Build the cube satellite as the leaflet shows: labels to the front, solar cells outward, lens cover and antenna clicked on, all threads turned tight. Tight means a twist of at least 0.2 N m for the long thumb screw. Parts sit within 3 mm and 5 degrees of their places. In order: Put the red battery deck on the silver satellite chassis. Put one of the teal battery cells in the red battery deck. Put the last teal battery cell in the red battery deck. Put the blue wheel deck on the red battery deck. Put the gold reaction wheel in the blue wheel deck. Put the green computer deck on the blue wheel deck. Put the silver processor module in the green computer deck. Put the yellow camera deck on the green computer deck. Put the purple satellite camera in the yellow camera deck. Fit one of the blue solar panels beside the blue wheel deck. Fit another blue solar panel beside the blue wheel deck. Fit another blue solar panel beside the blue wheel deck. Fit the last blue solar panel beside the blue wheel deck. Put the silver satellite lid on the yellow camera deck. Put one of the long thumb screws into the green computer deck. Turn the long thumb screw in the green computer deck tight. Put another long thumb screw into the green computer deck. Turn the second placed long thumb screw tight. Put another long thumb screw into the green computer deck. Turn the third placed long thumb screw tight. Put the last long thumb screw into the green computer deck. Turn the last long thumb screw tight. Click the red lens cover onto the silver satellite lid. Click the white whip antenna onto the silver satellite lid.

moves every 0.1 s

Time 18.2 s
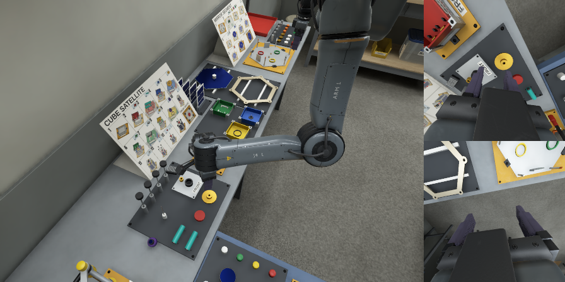C550 R612664555500600500543500590094e649532577 L495697364500600501536501407046e568617347

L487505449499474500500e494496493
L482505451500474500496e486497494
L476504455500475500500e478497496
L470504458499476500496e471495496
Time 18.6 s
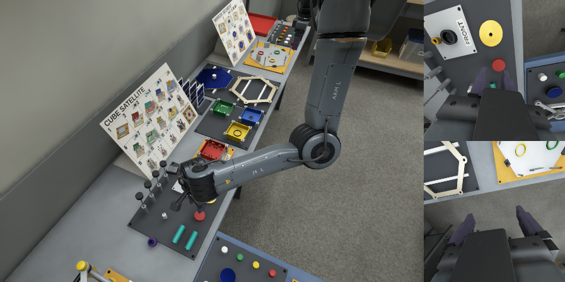C550 R613664555500600500543500590094e649532577 L487700342500600501569501428034e562616344

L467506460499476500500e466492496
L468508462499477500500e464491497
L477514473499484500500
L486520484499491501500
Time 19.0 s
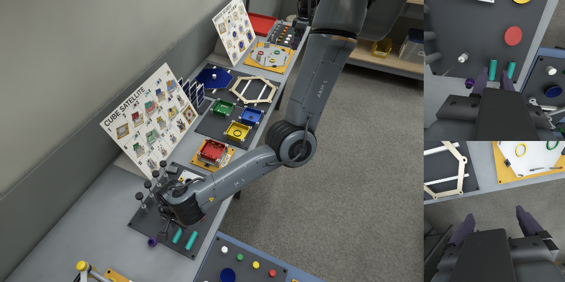C550 R612664555500600500543500590094e649532577 L474704327500600501589500454030e546612343

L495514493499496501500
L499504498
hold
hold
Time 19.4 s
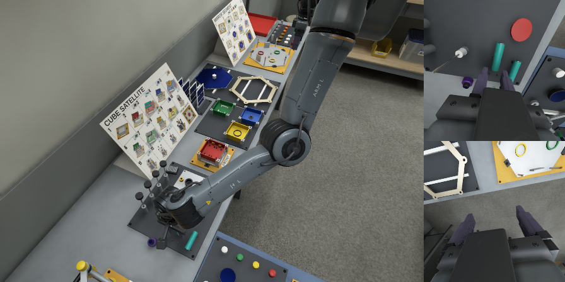C550 R612664555500600500543500590094e649532577 L473707325499600500591500457030e544611343

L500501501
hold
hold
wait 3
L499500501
